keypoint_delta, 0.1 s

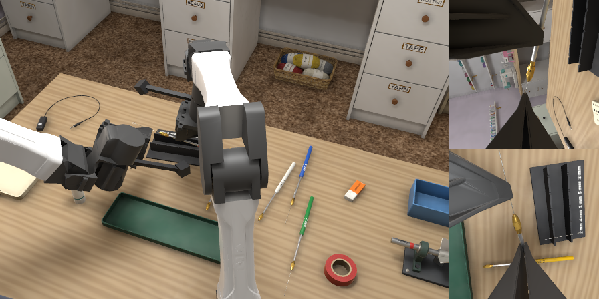R -84 712 737, -12 98 14, 14 -12 98, 3. L -148 697 736, 4 20 98, -35 92 -18, 0. Camera 1642, 2 71 70, 100 -2 0

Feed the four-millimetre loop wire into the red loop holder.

R500500500501499504499501496 L504501500498499500498499500
